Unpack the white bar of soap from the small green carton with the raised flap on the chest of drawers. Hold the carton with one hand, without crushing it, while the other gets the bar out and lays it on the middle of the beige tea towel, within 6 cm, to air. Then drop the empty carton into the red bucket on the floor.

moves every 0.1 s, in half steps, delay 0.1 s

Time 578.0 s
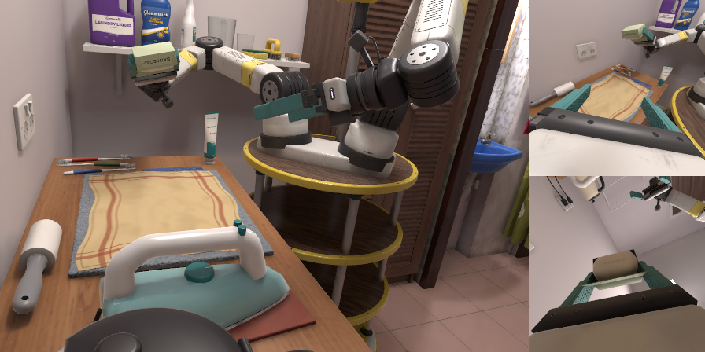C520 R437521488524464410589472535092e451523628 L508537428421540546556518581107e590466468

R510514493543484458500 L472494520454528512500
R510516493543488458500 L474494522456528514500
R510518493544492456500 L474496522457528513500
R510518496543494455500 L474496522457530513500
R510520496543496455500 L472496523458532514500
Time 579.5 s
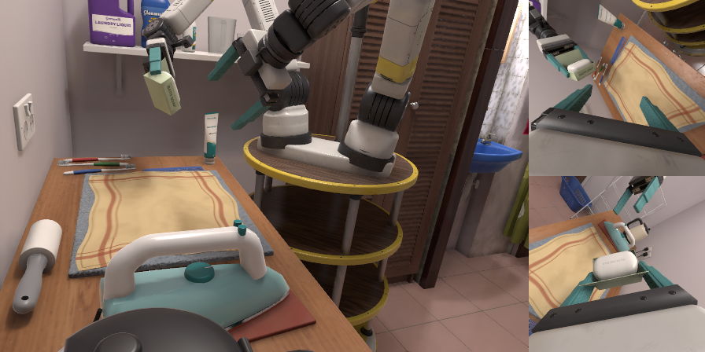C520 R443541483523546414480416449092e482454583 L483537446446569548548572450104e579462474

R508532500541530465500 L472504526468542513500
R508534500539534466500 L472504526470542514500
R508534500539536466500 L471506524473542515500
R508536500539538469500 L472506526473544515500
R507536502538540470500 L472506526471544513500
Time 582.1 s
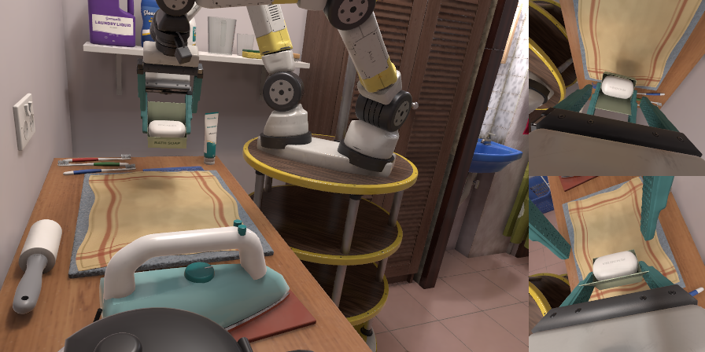C520 R446566483512590459404500472092e485451564 L449549474488591541404500473104e542480472

L504498502
hold
hold
L503504503
L501512507
L499524514499498499500
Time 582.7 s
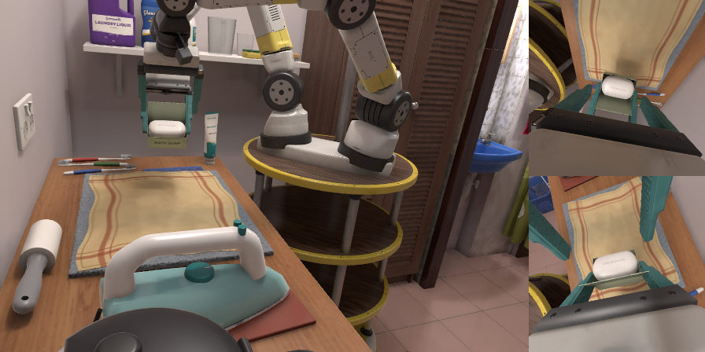C520 R446566483512590459404500472092e485451564 L449549475488591541404500472104e542480472

L497534517497498500500
L496538520
L497536517
L497530514
L500522511
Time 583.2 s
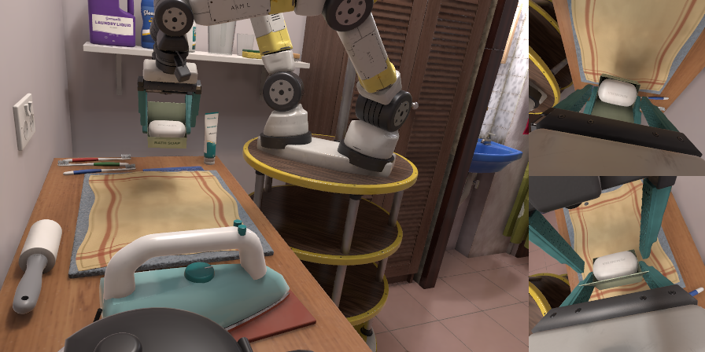C520 R446566483512590459404500472092e485451564 L448559479488591540404500472104e541480472

L503514509
L503508506
hold
hold
hold
L503502500499500499495
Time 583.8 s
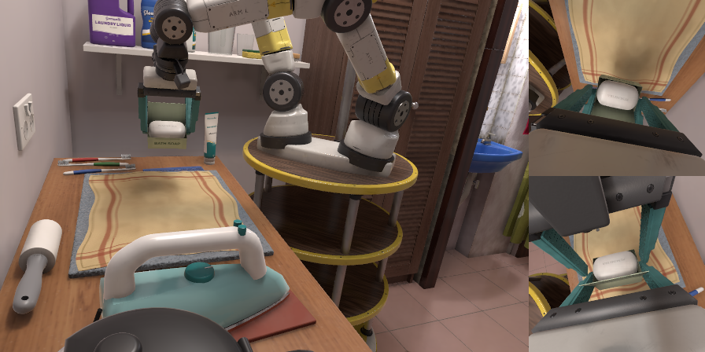C520 R446566483512590459404500472092e485451564 L448562480488591540404500472104e540481472

L504504496
hold
R504496502
L504498502
L504498502500500500500
hold
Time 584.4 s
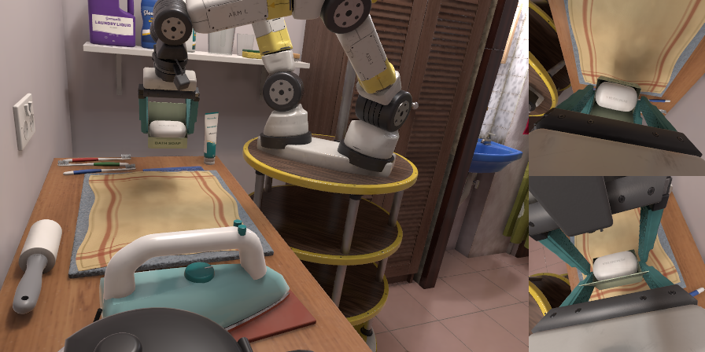C520 R446566483512590459404500472092e485451564 L448563480488591539404500472100e540482472

hold
L504498502500500500497
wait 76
L504498502500500500504
hold
L504500499
L506500497
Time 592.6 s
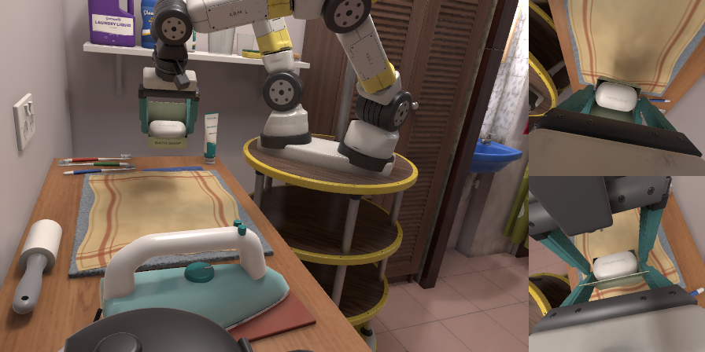C520 R446566483512590459404500472091e485451564 L448563480488591539404500471099e540481472

L506502495
hold
L503498500
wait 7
L503496503
hold
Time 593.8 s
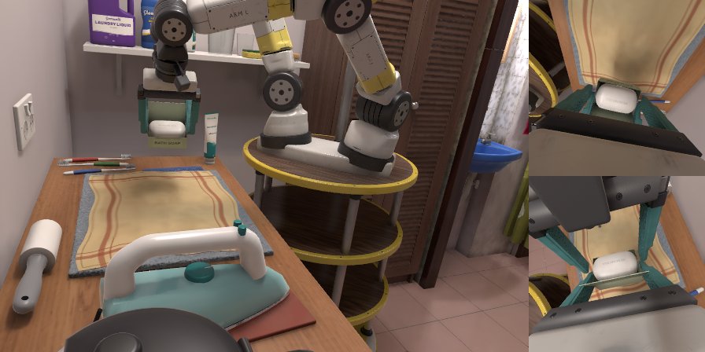C520 R446566483512590459404500472092e485451564 L448563479488591539404500471103e540482471

hold
hold
L503498500500500500497
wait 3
L504500502499500501497
hold
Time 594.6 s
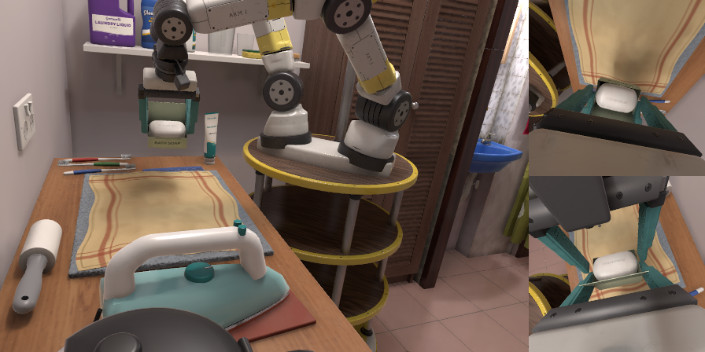C520 R446566483512590459404500472092e485451564 L448563479489591539404500472100e540482471

L503498500500500500497
hold
L501498501500500500497
L503498503
L504498502500500500497
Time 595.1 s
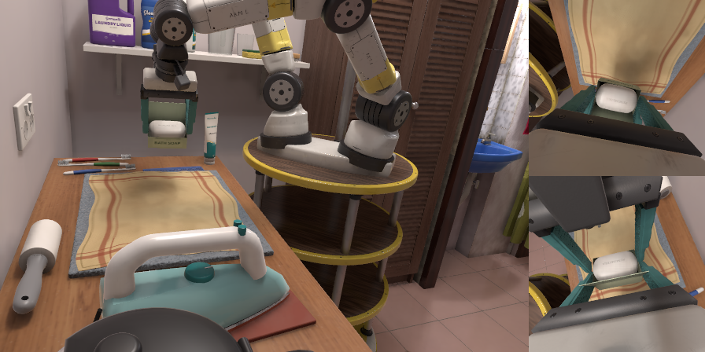C520 R446566483512590459404500472092e485451564 L448563479488591539404500472091e540482471

hold
L503498500500500500497
hold
L504498502500500500497
hold
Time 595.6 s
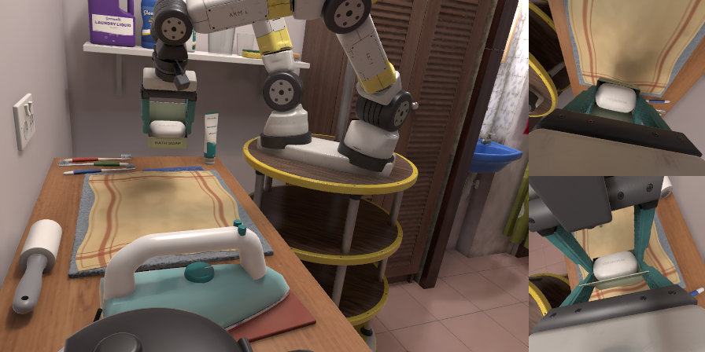C520 R446566483512590459404500472092e485451564 L448563479488591539404500471086e540482471

hold
hold
L504498502500500500495
hold
hold
hold
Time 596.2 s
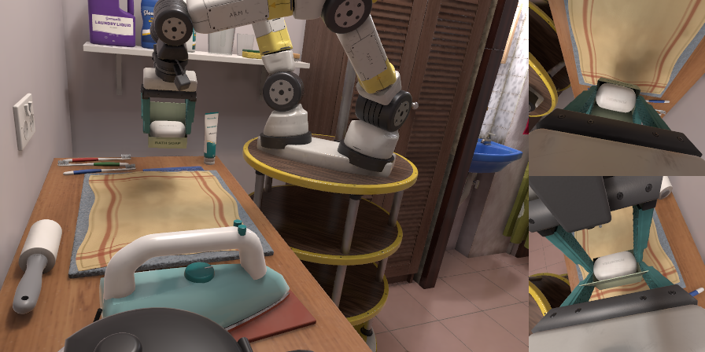C520 R446566483512590459404500472091e485451564 L448563479488591539404500471084e540482471

L504494499500502500505
L506488497
L507476493500500500500
L508468488
L509470478497500500500
L510480469493500498500
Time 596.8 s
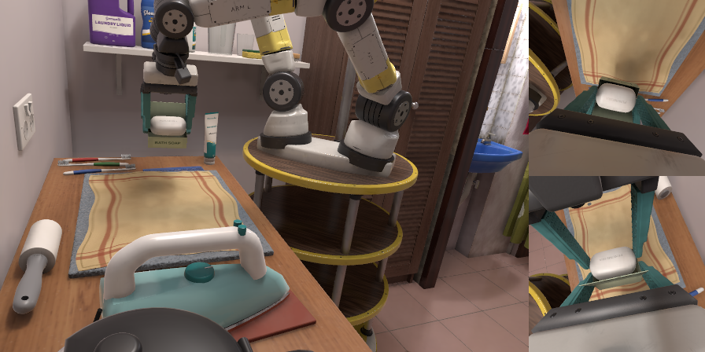C520 R446566483512590459404500472091e485451564 L449559477488591539404500472084e541481472

L513502452487500495500
L514528438480500494500
L514550433475500493500
L514564435472500493500
L511574444473500492500
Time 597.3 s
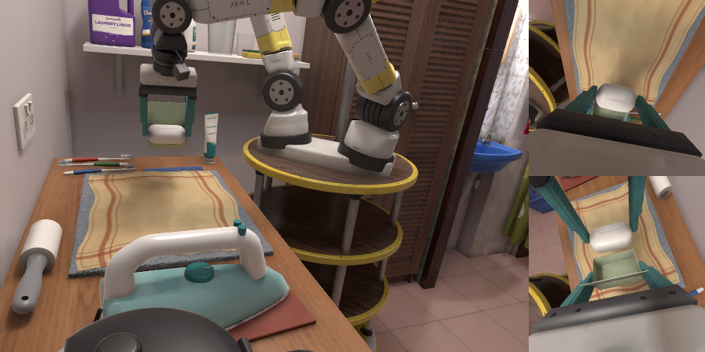C520 R446566483512590459404500472091e485451564 L451563462493596525404500472084e539482472

L507580452475500493500
L507580463478500493500
L505572473480500494500
L502558485486500497500
L502544493492500500500
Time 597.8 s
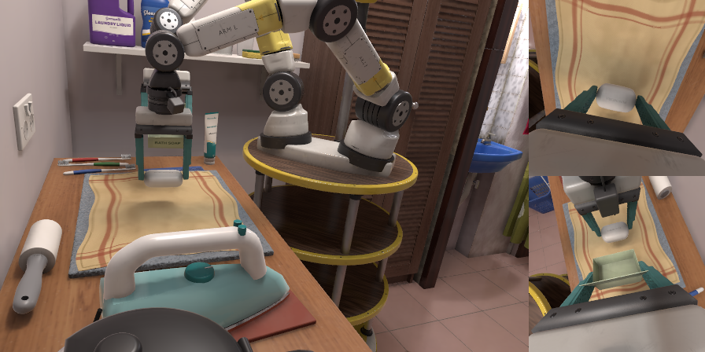C520 R446566483512590459404500472091e485451564 L453585450500600504404501472084e532488473

L504534499
L503526500
L503516500
L504508502
L503504503
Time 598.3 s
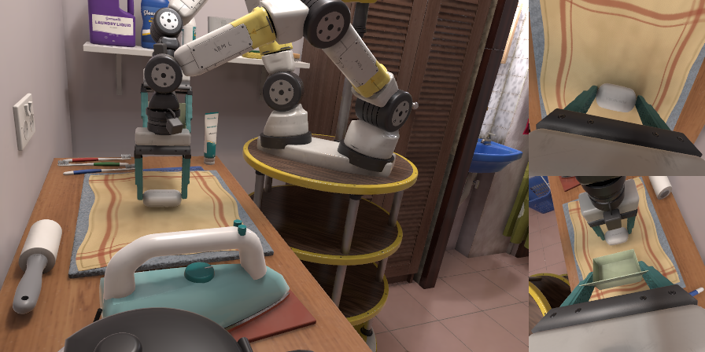C520 R446566483512590459404500472091e485451564 L452594449500600500404500472084e530491472

L501500501
hold
hold
L504500502
L503502500500500500520
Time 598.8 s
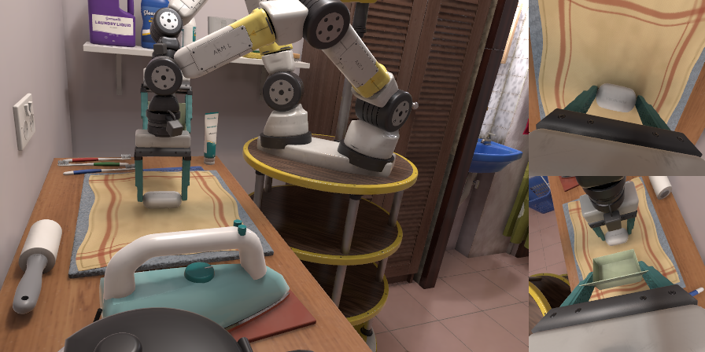C520 R446566483512590459404500472091e485451564 L452595449500600500404500472084e530491472

hold
hold
L503500503
hold
hold
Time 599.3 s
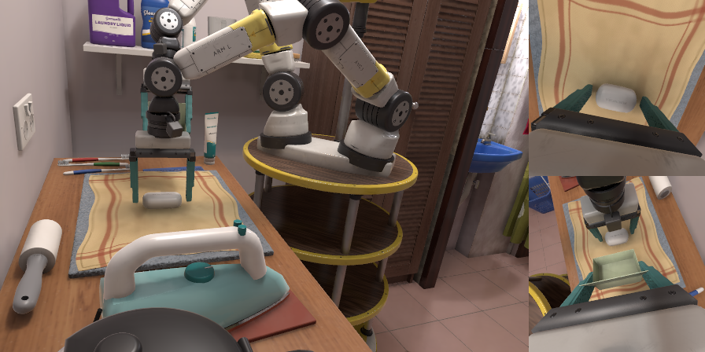C520 R446566483512590459404500472091e485451564 L452596449500600500404500472104e530491472

hold
R495498518504508502500 L503488500
R486496538508516503500 L503476500
R473496566513526505500 L504460502500500503500
R460496592515536508500 L507446505497500506500
R452498610518544511500 L514432509492500512500
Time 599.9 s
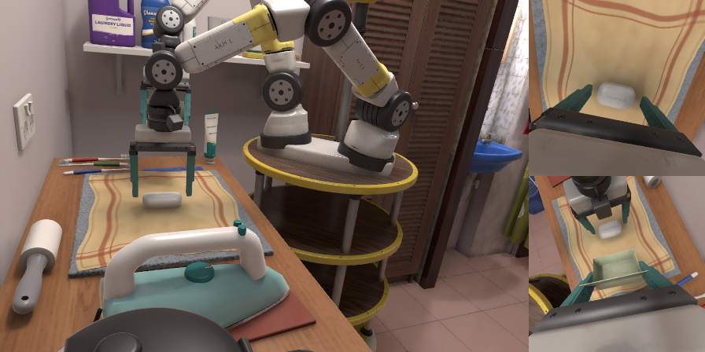C520 R442566491505593463401499484091e491448564 L452591449499600500404499472104e531489473

R449500618519548512500 L521424514489500518500
R447502623518548513500 L528420515485500525500
R444506622514546515500 L530418518482500530500
R446510624512544516500 L532420517482500530500
R449514624512544516500 L529426517485500528500
